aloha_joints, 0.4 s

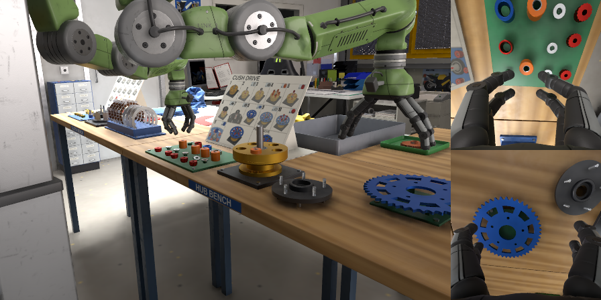R joints 27 -1 80 24 134 128 17, 506 -413 1002, 0 -1 -100, 0 100 -1, 126, tips 18 -85 140, 18 85 140, -18 85 140, -18 -85 140. L joints 19 16 48 30 39 -116 13, 577 363 925, 0 0 -100, -99 13 0, 38, tips 18 27 146, 18 -27 147, -18 -27 146, -18 27 146. Torso joints 804. Base. Camera -272 -695 1183, 70 67 -25, 69 -72 -3
[0.323, 0.287, 0.843, 0.522, 0.679, -2.029, 0.224, 0.30, 0.018, 0.027, 0.146, 0.018, -0.027, 0.147, -0.018, -0.027, 0.146, -0.018, 0.027, 0.146, 0.467, -0.026, 1.400, 0.415, 2.337, 2.234, 0.305, 1.00, 0.018, -0.085, 0.140, 0.018, 0.085, 0.140, -0.018, 0.085, 0.140, -0.018, -0.085, 0.140, 0.804, 0.000, 0.000, 0.000]

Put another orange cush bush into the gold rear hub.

[0.323, 0.298, 0.792, 0.523, 0.648, -1.972, 0.194, 0.30, 0.018, 0.027, 0.146, 0.018, -0.027, 0.147, -0.018, -0.027, 0.146, -0.018, 0.027, 0.146, 0.467, -0.025, 1.399, 0.415, 2.337, 2.234, 0.305, 1.00, 0.018, -0.085, 0.140, 0.018, 0.085, 0.140, -0.018, 0.085, 0.140, -0.018, -0.085, 0.140, 0.804, 0.000, 0.000, 0.000]
